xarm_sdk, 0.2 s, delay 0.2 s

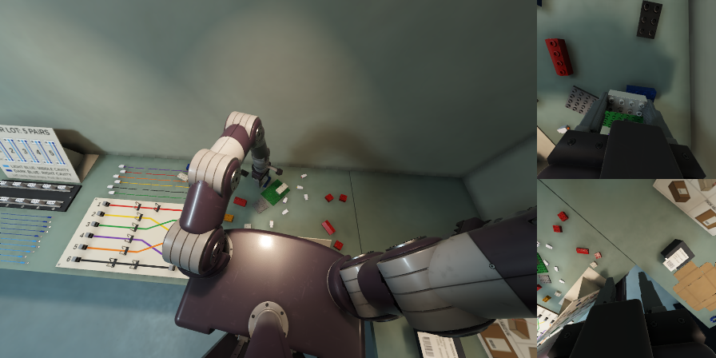R 192 -427 403, 0 -1 -100, -49 -87 1, 42. L 479 147 67, 0 1 -100, 94 -35 0, 62. Base. Head 12 60. Camera 8 12 926, 49 10 -87, 21 -98 0
right.set_servo_cartesian([192.4, -426.5, 403.1, 179.5, -0.1, -29.6])
right.set_gripper_position(383)
left.set_servo_cartesian([478.5, 146.8, 66.7, -179.8, -0.4, 69.5])
left.set_gripper_position(564)
base.move(0.0, 0.0, 0.0)
head.move(11.9, 60.0)

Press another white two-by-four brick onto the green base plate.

right.set_servo_cartesian([192.0, -426.9, 403.0, 179.6, -0.1, -29.7])
left.set_servo_cartesian([497.3, 80.6, 53.0, -180.0, 0.1, 56.5])
left.set_gripper_position(474)
base.move(-0.1, 0.0, 0.0)
